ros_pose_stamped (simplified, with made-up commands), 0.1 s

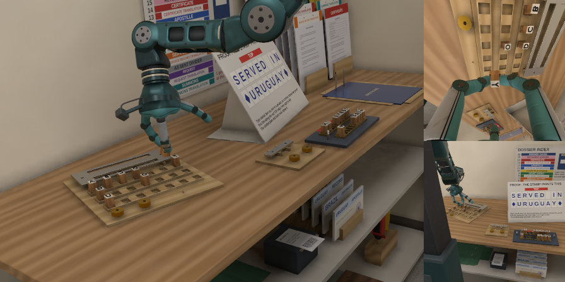R 539 136 122, 14 -23 -96, 62 -74 27, 81, tips 0 -14 152, 15 9 150, -99 57 134. Base. Camera -237 947 519, 59 -74 -34, -80 -60 -8
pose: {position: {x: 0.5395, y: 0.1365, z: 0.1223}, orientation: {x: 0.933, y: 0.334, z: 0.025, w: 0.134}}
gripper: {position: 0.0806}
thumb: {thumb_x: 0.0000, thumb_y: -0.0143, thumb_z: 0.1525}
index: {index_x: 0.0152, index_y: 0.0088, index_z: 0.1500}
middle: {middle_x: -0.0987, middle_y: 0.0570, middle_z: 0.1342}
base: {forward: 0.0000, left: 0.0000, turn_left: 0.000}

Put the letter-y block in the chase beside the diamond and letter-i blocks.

pose: {position: {x: 0.5395, y: 0.1365, z: 0.1293}, orientation: {x: 0.933, y: 0.334, z: 0.026, w: 0.134}}
gripper: {position: 0.0658}
thumb: {thumb_x: 0.0000, thumb_y: -0.0081, thumb_z: 0.1506}
index: {index_x: 0.0086, index_y: 0.0050, index_z: 0.1466}
middle: {middle_x: -0.0988, middle_y: 0.0571, middle_z: 0.1342}
base: {forward: 0.0001, left: 0.0000, turn_left: 0.000}
